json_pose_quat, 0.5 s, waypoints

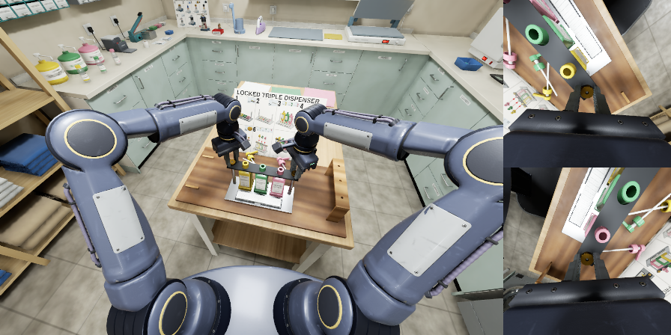R 453 -151 169, 1 1 -100, 93 37 1, 23. L 504 79 168, 0 0 -100, -57 82 0, 24. Base. Camera 50 0 673, 64 1 -77, 1 -100 0
{"right": {"position": [0.453, -0.151, 0.169], "rotation": [0.001, 0.562, 0.827, 0.004], "gripper": 0.023}, "left": {"position": [0.504, 0.079, 0.168], "rotation": [0.001, 0.299, -0.954, 0.000], "gripper": 0.024}, "base": [0.000, 0.000, 0.000]}

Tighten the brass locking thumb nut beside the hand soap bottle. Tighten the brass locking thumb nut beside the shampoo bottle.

{"right": {"position": [0.453, -0.150, 0.169], "rotation": [0.002, 0.891, 0.454, 0.002], "gripper": 0.019}, "left": {"position": [0.505, 0.079, 0.168], "rotation": [0.003, -0.198, -0.980, 0.000], "gripper": 0.019}}
